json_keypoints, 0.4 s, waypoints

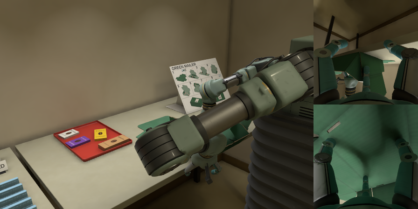R 487 -26 794, 0 0 -100, -49 87 0, 142, tips 0 -82 147, 70 42 147, -71 41 147. L 357 183 806, 50 -39 -77, 22 92 -32, 96, tips 0 56 147, 48 -28 146, -50 -26 147. Base. Camera -221 874 1367, 72 -61 -33, -65 -76 -3
{"right": {"points": [487.4, -26.2, 914.4, 526.9, -97.0, 794.4, 447.8, 44.5, 794.5], "thumb": [0.0, -82.3, 146.5], "index": [70.3, 41.5, 146.6], "middle": [-71.5, 40.7, 146.6]}, "left": {"points": [296.6, 230.3, 898.4, 369.3, 236.9, 787.0, 344.1, 130.1, 824.5], "thumb": [0.0, 55.8, 146.7], "index": [48.5, -27.7, 146.4], "middle": [-50.2, -25.7, 146.5]}, "base": [0.0, 0.0, 0.000]}

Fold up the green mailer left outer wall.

{"right": {"points": [485.0, -26.8, 902.0, 523.0, -93.9, 782.2, 447.7, 39.9, 781.8], "thumb": [0.0, -76.8, 148.6], "index": [56.4, 34.5, 151.6], "middle": [-63.6, 39.6, 149.4]}, "left": {"points": [293.0, 223.3, 905.1, 360.4, 227.2, 789.6, 334.7, 119.5, 831.7], "thumb": [0.0, 55.0, 146.7], "index": [48.8, -27.8, 146.4], "middle": [-51.7, -30.5, 146.2]}, "base": [-0.1, 0.0, 0.000]}
